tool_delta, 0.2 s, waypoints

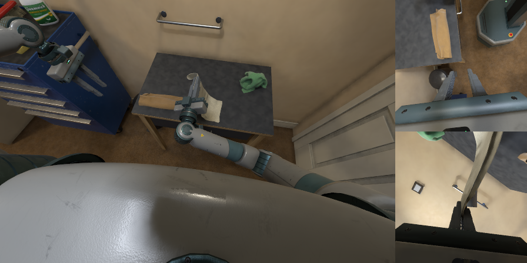R -2 492 470, 17 -1 98, -89 42 16, 3. L -430 511 438, 26 97 4, -15 8 -99, 39. Base. Camera 1472, 0 91 41, 100 0 0

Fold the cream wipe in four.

R508529500499500503497 L500500500500500500501
